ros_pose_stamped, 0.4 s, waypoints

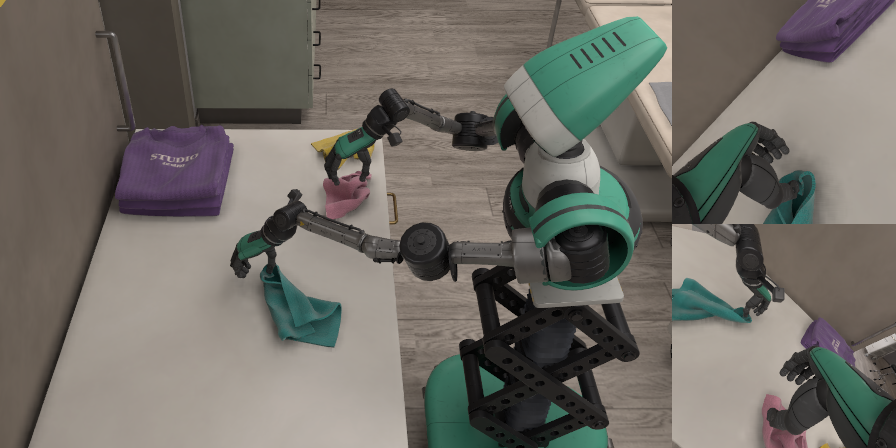R 471 -232 972, 1 0 -100, 99 17 1, 50, tips 15 14 124, 20 79 125, 4 79 126, -13 80 122, -28 82 109. L 691 -43 842, -6 0 -100, -98 20 6, 40, tips 15 -19 124, 21 -75 125, 4 -75 125, -13 -76 122, -27 -77 109. Base. Camera 498 1239 2139, 0 -74 -67, -100 -1 1
right_pose: {position: {x: 0.4715, y: -0.2324, z: 0.9717}, orientation: {x: 0.644, y: 0.765, z: 0.004, w: 0.002}}
right_gripper: {position: 0.0498}
right_thumb: {thumb_x: 0.0152, thumb_y: 0.0143, thumb_z: 0.1244}
right_index: {index_x: 0.0205, index_y: 0.0790, index_z: 0.1255}
right_middle: {middle_x: 0.0037, middle_y: 0.0793, middle_z: 0.1257}
right_ring: {ring_x: -0.0126, ring_y: 0.0801, ring_z: 0.1215}
right_little: {little_x: -0.0279, little_y: 0.0820, little_z: 0.1093}
left_pose: {position: {x: 0.6906, y: -0.0434, z: 0.8423}, orientation: {x: 0.630, y: -0.776, z: -0.020, w: 0.022}}
left_gripper: {position: 0.0403}
left_thumb: {thumb_x: 0.0147, thumb_y: -0.0194, thumb_z: 0.1244}
left_index: {index_x: 0.0211, index_y: -0.0746, index_z: 0.1255}
left_middle: {middle_x: 0.0043, middle_y: -0.0748, middle_z: 0.1248}
left_ring: {ring_x: -0.0129, ring_y: -0.0757, ring_z: 0.1221}
left_little: {little_x: -0.0273, little_y: -0.0770, little_z: 0.1088}
base: {forward: 0.0000, left: 0.0000, turn_left: 0.000}

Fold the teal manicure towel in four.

right_pose: {position: {x: 0.4713, y: -0.2331, z: 0.9718}, orientation: {x: 0.644, y: 0.765, z: 0.004, w: 0.002}}
right_gripper: {position: 0.0496}
right_thumb: {thumb_x: 0.0154, thumb_y: 0.0144, thumb_z: 0.1244}
right_middle: {middle_x: 0.0037, middle_y: 0.0792, middle_z: 0.1256}
right_ring: {ring_x: -0.0126, ring_y: 0.0795, ring_z: 0.1215}
right_little: {little_x: -0.0279, little_y: 0.0819, little_z: 0.1093}
left_pose: {position: {x: 0.6876, y: -0.0377, z: 0.9051}, orientation: {x: 0.618, y: -0.786, z: -0.005, w: 0.009}}
left_gripper: {position: 0.0466}
left_thumb: {thumb_x: 0.0148, thumb_y: -0.0160, thumb_z: 0.1244}
left_index: {index_x: 0.0210, index_y: -0.0777, index_z: 0.1254}
left_middle: {middle_x: 0.0043, middle_y: -0.0779, middle_z: 0.1248}
left_ring: {ring_x: -0.0128, ring_y: -0.0782, ring_z: 0.1220}
left_little: {little_x: -0.0272, little_y: -0.0792, little_z: 0.1087}
base: {forward: 0.0001, left: -0.0002, turn_left: 0.000}
